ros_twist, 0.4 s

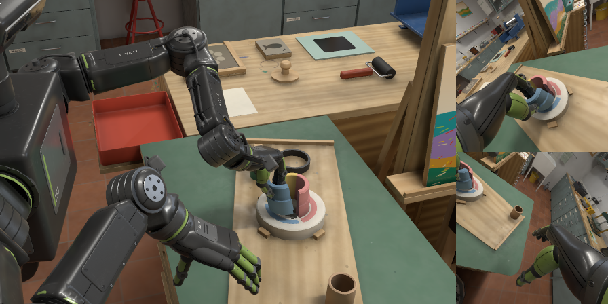R 381 -241 212, 0 0 -100, 100 0 0, 96, tips 15 -12 123, 21 106 124, 4 106 125, -13 107 122, -28 104 102. L 525 79 123, 22 1 -98, -66 -73 -16, 8, tips 15 -34 124, 24 -56 125, 6 -58 125, -10 -42 56, -22 -42 51. Base. Camera 362 -829 884, 6 81 -58, 100 -7 0

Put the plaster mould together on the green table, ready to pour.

right_twist: {linear: {x: 0.000, y: 0.000, z: 0.000}, angular: {x: 0.00, y: 0.00, z: 0.00}}
right_gripper: {position: 0.096}
right_thumb: {thumb_x: 0.000, thumb_y: 0.000, thumb_z: 0.000}
right_index: {index_x: 0.000, index_y: 0.000, index_z: 0.000}
right_middle: {middle_x: 0.000, middle_y: 0.000, middle_z: 0.000}
right_ring: {ring_x: 0.000, ring_y: 0.000, ring_z: 0.000}
right_little: {little_x: 0.000, little_y: 0.000, little_z: 0.000}
left_twist: {linear: {x: 0.028, y: 0.018, z: -0.017}, angular: {x: 0.01, y: 0.00, z: 0.02}}
left_gripper: {position: 0.000}
left_thumb: {thumb_x: 0.000, thumb_y: 0.000, thumb_z: 0.000}
left_index: {index_x: 0.000, index_y: 0.000, index_z: 0.000}
left_middle: {middle_x: 0.000, middle_y: 0.000, middle_z: 0.000}
left_ring: {ring_x: 0.000, ring_y: 0.000, ring_z: 0.000}
left_little: {little_x: 0.000, little_y: 0.000, little_z: 0.000}
cmd_vel: {linear: {x: 0.000, y: 0.000}, angular: {z: 0.000}}
